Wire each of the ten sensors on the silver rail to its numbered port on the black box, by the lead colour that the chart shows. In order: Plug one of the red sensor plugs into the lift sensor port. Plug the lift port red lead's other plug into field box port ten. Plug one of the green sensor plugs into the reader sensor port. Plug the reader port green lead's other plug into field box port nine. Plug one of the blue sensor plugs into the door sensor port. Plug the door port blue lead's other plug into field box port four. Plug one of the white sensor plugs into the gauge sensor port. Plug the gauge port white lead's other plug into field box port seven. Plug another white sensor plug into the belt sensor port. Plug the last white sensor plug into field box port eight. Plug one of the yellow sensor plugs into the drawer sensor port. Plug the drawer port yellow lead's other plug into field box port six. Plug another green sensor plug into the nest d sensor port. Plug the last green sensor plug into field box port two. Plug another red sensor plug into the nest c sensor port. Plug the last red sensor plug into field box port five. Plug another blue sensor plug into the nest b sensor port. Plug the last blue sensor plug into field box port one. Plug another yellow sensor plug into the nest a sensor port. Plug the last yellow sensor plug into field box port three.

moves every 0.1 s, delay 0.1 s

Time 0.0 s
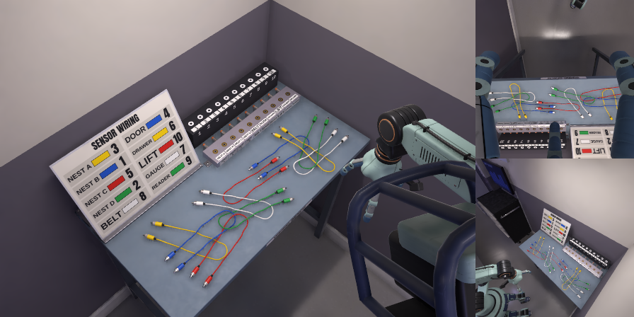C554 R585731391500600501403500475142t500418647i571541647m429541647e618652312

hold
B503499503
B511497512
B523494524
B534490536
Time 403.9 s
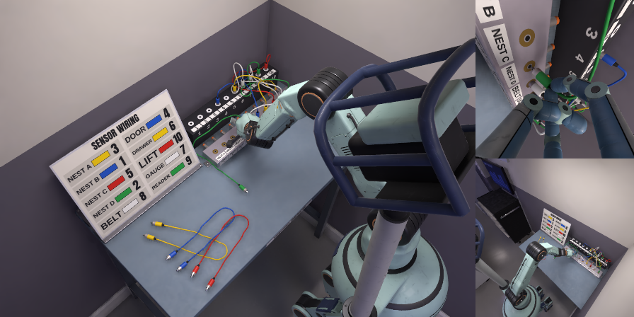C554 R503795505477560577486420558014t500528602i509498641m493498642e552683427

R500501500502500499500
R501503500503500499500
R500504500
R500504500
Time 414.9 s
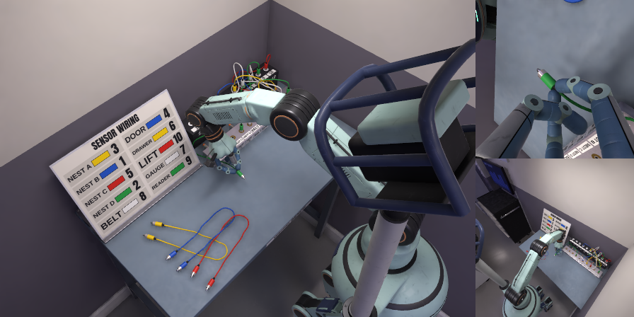C554 R499796452543587476447546571015t500528601i509504643m493504643e536700426

R485472526529500508500
R484474528528501510500
R482474531528501512500
R480475534527500514500
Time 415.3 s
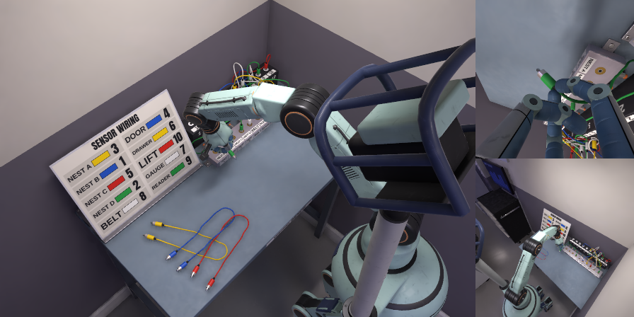C554 R491782466530593520445500583015t500528601i509504643m493504643e541688418

R479477536525500515500
R478479540524500517500
R477481542523499519500
R477484543521498520500
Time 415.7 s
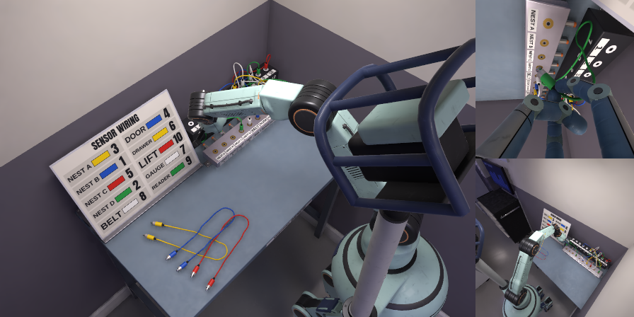C554 R481772483508585552451458576015t500528602i509504644m493504643e545682415

R476487545518496522500
R476495547514494523500
R478504544510493522500
R485517530505493516500
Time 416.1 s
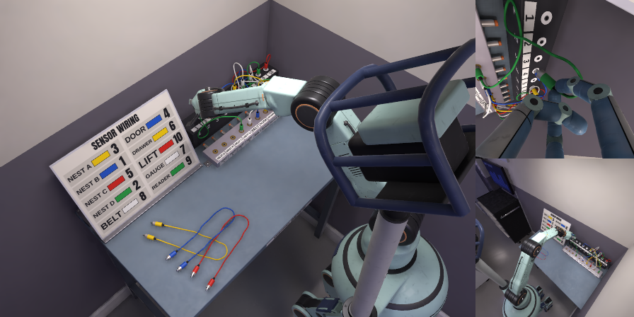C554 R469767503479568570466428560015t500528601i509504644m493504643e547682418

R493526516501494509500
R498525507500497505500
R500519503500499502500
R500510501
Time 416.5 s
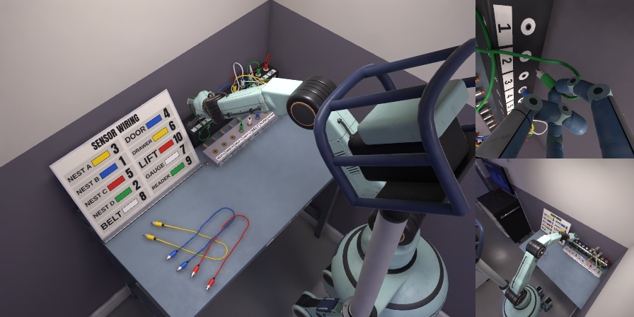C554 R465776509467564569472423557015t500528602i509504644m493504643e546687424

hold
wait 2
Rt500500499i484492489m515492489
hold
Rt500500501
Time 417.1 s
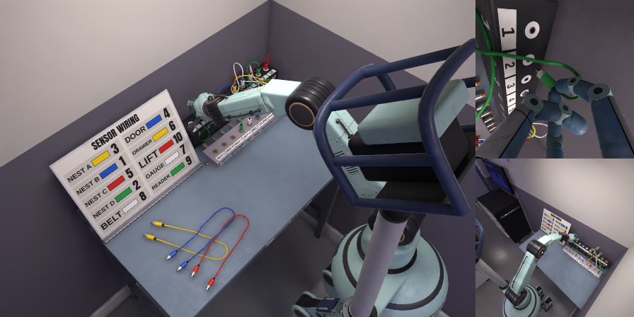C554 R465778509467564569472423557015t500528601i509504643m493503643e545688425

Ri485498492m515497491
Ri486500493m515499492
hold
hold
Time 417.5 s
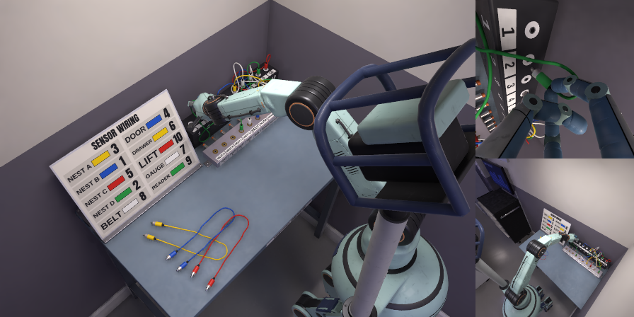C554 R465778509467564569471423557014t500528602i508499642m492499641e545688425

hold
hold
R500503501501498501500
R500505501503496502500
R500506501503495503500
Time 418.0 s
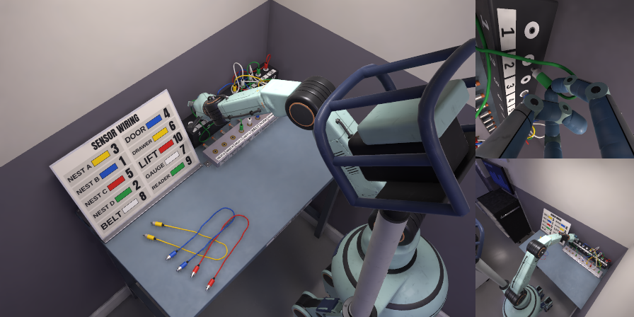C554 R465778510465563569471422556014t500528602i508499642m493499642e545688425

R500506501503494504500
R500506501503495503500
R499505500502496502500
hold
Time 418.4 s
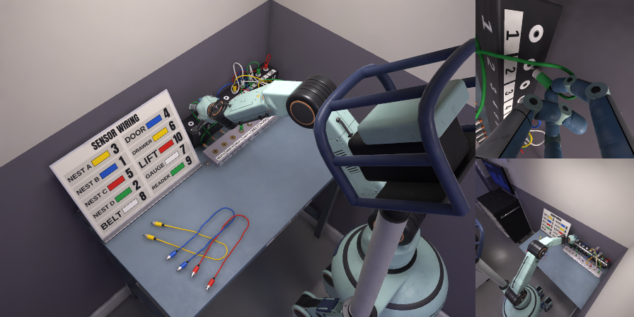C554 R465781510457558569471419550014t500528602i508499642m493499642e546689427

hold
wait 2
R500501500
R501503500500500501500
R501504500
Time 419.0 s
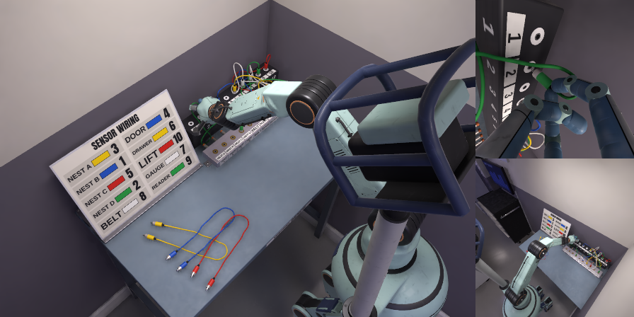C554 R465781510456557569470418549014t500528602i508499642m493499642e546689427

R500503500
R500502500
hold
hold
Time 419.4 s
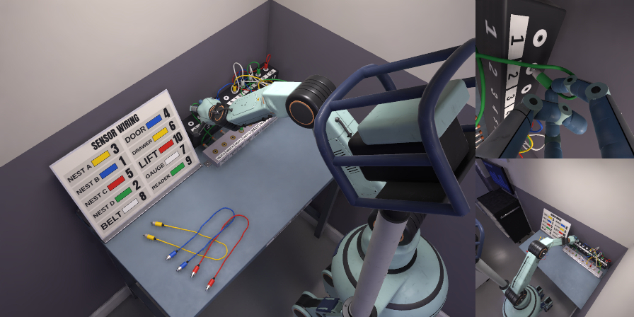C554 R465783510455557569471418549014t500528602i508499642m493499642e546690427

R500503500
R500505500
R500506499
R500507499
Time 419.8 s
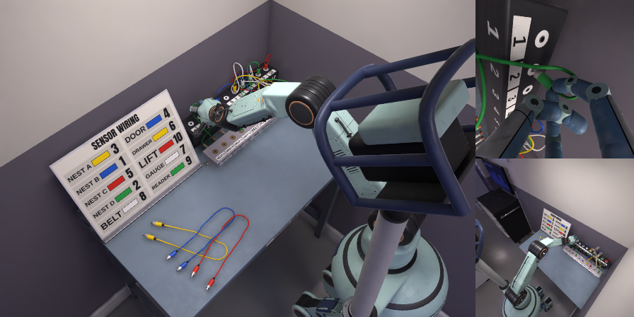C554 R465783510455557569471418549014t500528602i509501642m493501642e545690428

R500508499
R500509499
R500509499
R500510499
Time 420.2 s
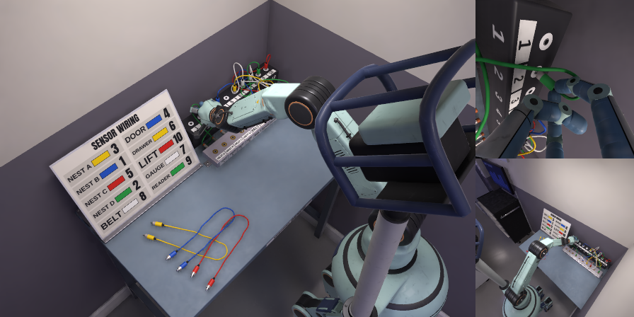C554 R466785510455556569472417549015t500528602i509504643m493504643e545691428

R500511499
R500512499
R500513499i485492491m515490490
R500514499t500500498m515490490
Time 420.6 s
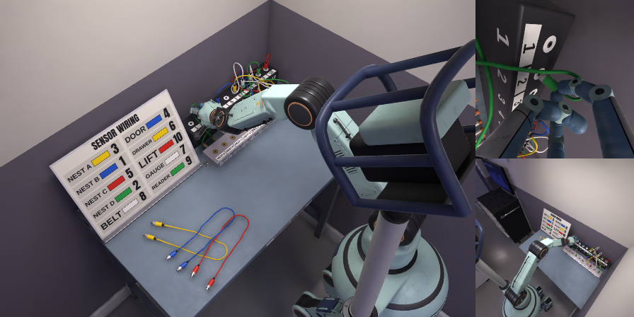C554 R466786509455556569472417549017t500528602i509507643m493507643e544691428

R500513500
R500514500
hold
R499513501
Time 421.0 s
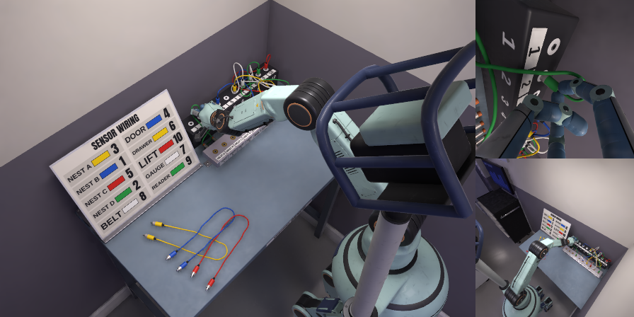C554 R466787509455555570472417548019t500528600i509509644m493509643e544692428

hold
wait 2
R499512501
R499509502
R498505502
